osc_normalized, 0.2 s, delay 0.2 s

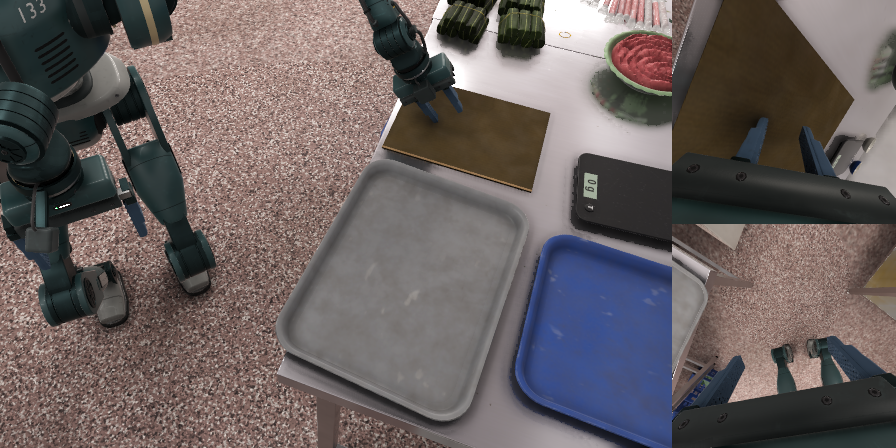R 478 43 237, 0 0 -100, 0 -100 0, 110. L 289 717 32, 27 52 -81, 37 72 59, 43. Camera 943 154 833, -51 25 -83, 42 91 2

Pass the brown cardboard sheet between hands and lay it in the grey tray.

[0.000, 0.000, 0.000, 0.000, 0.000, 0.000, -1.00, -0.087, -0.088, 0.016, 0.000, 0.000, 0.000, 0.17]
